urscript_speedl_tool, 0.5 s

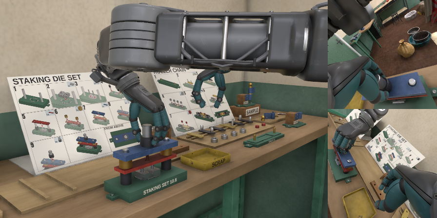R 138 170 1002, 1 100 0, -97 0 25, 28, tips 15 25 124, 21 68 125, 4 68 126, -12 69 122. L -43 230 824, 0 100 1, -92 0 40, 28, tips 13 -27 124, 22 -70 125, 4 -69 125, -12 -67 122. Base. Camera 354, 0 18 98, 100 0 0

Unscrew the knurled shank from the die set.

speedl(in_tool([0.000, 0.000, 0.000, 0.00, 0.00, 0.00]), a=5) # right
rq_move(181) # right
set_thumb([0.000, 0.000, 0.000]) # right
set_index([0.000, 0.000, 0.000]) # right
set_middle([0.000, 0.000, 0.000]) # right
set_ring([0.000, 0.000, 0.000]) # right
speedl(in_tool([0.000, -0.002, -0.001, 0.00, 0.00, -2.18]), a=5) # left
rq_move(220) # left
set_thumb([0.002, -0.002, -0.001]) # left
set_index([0.000, 0.000, 0.000]) # left
set_middle([0.000, 0.000, 0.000]) # left
set_ring([0.000, 0.000, 0.000]) # left
set_base([0.000, 0.000, 0.000])
